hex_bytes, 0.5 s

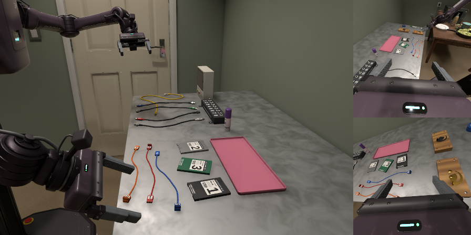R -99 323 398, 75 57 33, 24 23 -94, 110. L -177 128 1076, 27 43 -86, -96 2 -29, 110. Camera 432, -1 38 93, 100 1 0

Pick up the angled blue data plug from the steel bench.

8616ABBD64BD5E08650007FC7FD7FC800800800000
